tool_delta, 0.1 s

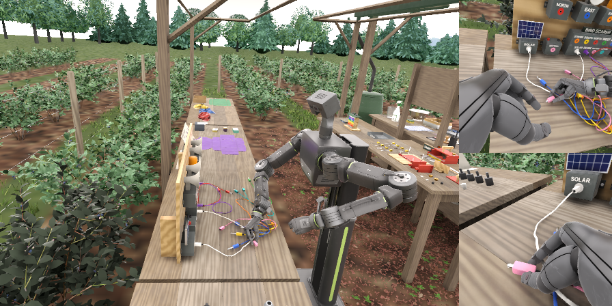R 169 911 1211, 24 74 -63, -94 0 -35, 3, tips 13 27 105, 13 48 106, 5 38 52, -9 34 48, -18 34 43. L 322 719 1086, 1 66 75, 97 -18 14, 12, tips 12 -22 104, 13 -56 105, 5 -37 62, -8 -34 55, -18 -32 50. Base. Camera 1739, 2 35 94, 100 -5 0

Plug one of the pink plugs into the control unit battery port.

R534502459502503503497t501512496i502488496m500500500r500501499l500501500 L500500500500500500501t500500500i500500500m500500500l500500500 B500500500
